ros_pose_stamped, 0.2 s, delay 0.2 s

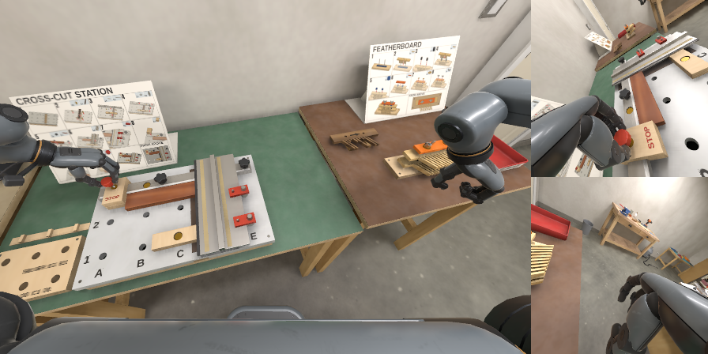R 401 -466 197, -1 -1 -100, -40 -92 1, 22, tips 17 20 108, 26 73 109, 6 44 75, -13 40 67. L 486 478 128, -1 0 -100, -55 84 0, 22, tips 16 -26 124, 25 -65 125, 6 -63 124, -13 -42 57. Base. Head 0 53. Camera 124 0 625, 60 0 -80, 0 -100 0
right_pose: {position: {x: 0.4015, y: -0.4664, z: 0.1965}, orientation: {x: 0.979, y: -0.203, z: -0.004, w: 0.004}}
right_gripper: {position: 0.0224}
right_thumb: {thumb_x: 0.0172, thumb_y: 0.0196, thumb_z: 0.1078}
right_index: {index_x: 0.0264, index_y: 0.0731, index_z: 0.1091}
right_middle: {middle_x: 0.0056, middle_y: 0.0438, middle_z: 0.0748}
right_ring: {ring_x: -0.0131, ring_y: 0.0401, ring_z: 0.0666}
left_pose: {position: {x: 0.4856, y: 0.4778, z: 0.1276}, orientation: {x: 0.286, y: -0.958, z: 0.000, w: 0.004}}
left_gripper: {position: 0.0215}
left_thumb: {thumb_x: 0.0163, thumb_y: -0.0257, thumb_z: 0.1236}
left_index: {index_x: 0.0251, index_y: -0.0649, index_z: 0.1251}
left_middle: {middle_x: 0.0056, middle_y: -0.0626, middle_z: 0.1243}
left_ring: {ring_x: -0.0135, ring_y: -0.0422, ring_z: 0.0566}
base: {forward: 0.0000, left: 0.0000, turn_left: 0.000}
head: {pan: 0.001, tilt: 0.925}

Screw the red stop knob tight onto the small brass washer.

right_pose: {position: {x: 0.4017, y: -0.4664, z: 0.1964}, orientation: {x: 0.979, y: -0.203, z: -0.004, w: 0.004}}
right_thumb: {thumb_x: 0.0173, thumb_y: 0.0191, thumb_z: 0.1080}
right_index: {index_x: 0.0269, index_y: 0.0735, index_z: 0.1084}
right_middle: {middle_x: 0.0056, middle_y: 0.0440, middle_z: 0.0749}
right_ring: {ring_x: -0.0132, ring_y: 0.0404, ring_z: 0.0659}
left_pose: {position: {x: 0.4897, y: 0.4753, z: 0.1200}, orientation: {x: 0.286, y: -0.958, z: -0.010, w: 0.006}}
left_gripper: {position: 0.0066}
left_thumb: {thumb_x: 0.0182, thumb_y: -0.0399, thumb_z: 0.1204}
left_index: {index_x: 0.0242, index_y: -0.0553, index_z: 0.1223}
left_middle: {middle_x: 0.0056, middle_y: -0.0571, middle_z: 0.1222}
left_ring: {ring_x: -0.0133, ring_y: -0.0414, ring_z: 0.0571}
head: {pan: 0.004, tilt: 0.925}
